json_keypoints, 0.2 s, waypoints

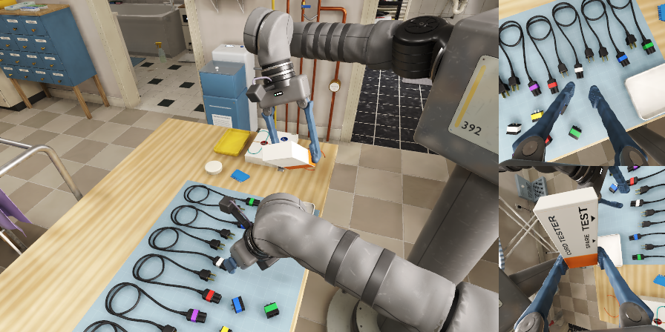R 387 -228 268, 1 44 -90, 61 -72 -34, 59. L 571 -195 76, 14 -45 -88, -98 -15 -8, 31. Camera 706 146 662, -36 -67 -65, -85 52 -6
{"right": {"points": [385.6, -280.4, 376.3, 363.1, -199.7, 281.8, 410.7, -256.3, 254.9]}, "left": {"points": [554.2, -141.4, 182.3, 545.9, -199.0, 74.3, 596.0, -191.1, 78.2]}}

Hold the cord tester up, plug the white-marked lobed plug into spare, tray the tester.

{"right": {"points": [386.0, -281.2, 378.2, 367.8, -205.5, 281.3, 407.6, -251.6, 259.5]}, "left": {"points": [561.5, -175.0, 167.1, 562.7, -237.9, 61.8, 610.0, -219.4, 63.6]}}
